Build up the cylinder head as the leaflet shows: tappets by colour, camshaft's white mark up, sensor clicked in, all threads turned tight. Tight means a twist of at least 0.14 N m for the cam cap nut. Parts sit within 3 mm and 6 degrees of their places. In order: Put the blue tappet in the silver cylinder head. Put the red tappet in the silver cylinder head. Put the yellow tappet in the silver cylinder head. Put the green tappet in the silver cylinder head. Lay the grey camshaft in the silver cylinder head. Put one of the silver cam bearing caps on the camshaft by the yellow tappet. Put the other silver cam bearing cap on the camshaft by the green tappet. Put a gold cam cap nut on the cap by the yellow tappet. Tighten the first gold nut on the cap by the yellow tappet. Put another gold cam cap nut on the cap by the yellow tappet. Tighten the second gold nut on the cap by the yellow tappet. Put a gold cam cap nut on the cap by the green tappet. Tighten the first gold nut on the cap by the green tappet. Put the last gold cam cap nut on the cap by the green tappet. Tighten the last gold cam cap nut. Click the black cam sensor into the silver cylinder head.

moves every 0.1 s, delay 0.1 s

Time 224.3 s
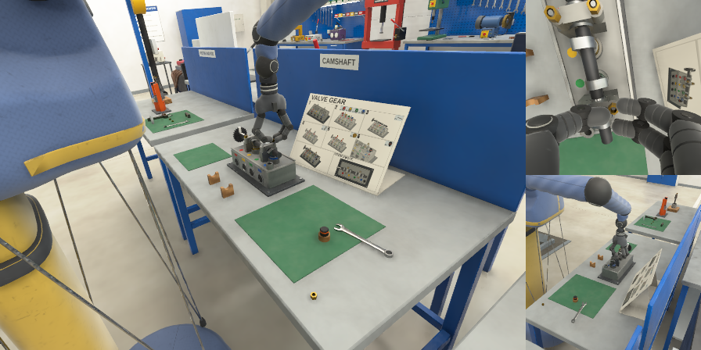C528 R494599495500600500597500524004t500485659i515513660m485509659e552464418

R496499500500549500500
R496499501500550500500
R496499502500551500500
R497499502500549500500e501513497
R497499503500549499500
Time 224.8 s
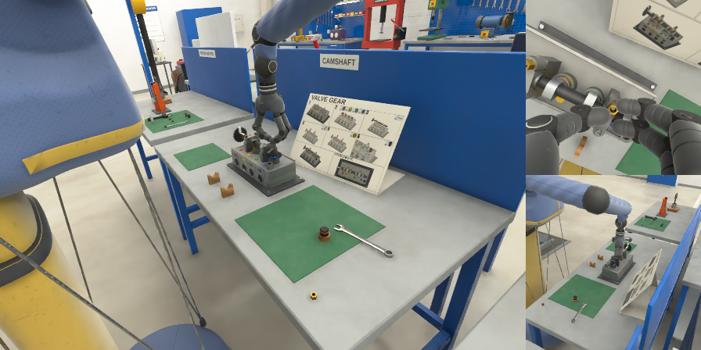C528 R492599495499600500578500438004t500484659i515513660m485509659e553472416

R498499503500550499500
R498499503500549500500
R499499503501549500500
R499499503500550500500e500513497
R500499502500550500500
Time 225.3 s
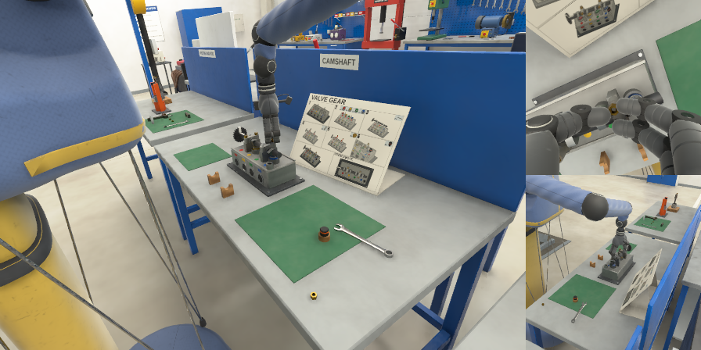C528 R492599497500600500490500400003t500485659i515513660m485509659e553480415

R500499502500550500500
R499499502500549500500
R499499502500549499500
R500499502500549499500e500510497
R500499502500548500500
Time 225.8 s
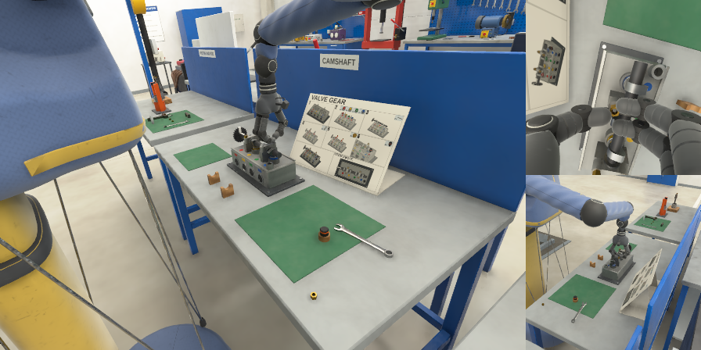C528 R493599497500600500420500439002t500486658i515512660m485509659e553486413

R500499501500546500500e500507497
R500499501501546500500e500492502
R500499501501546500500i500496499
R500499502500546500500e501503497
R501499501500546500500
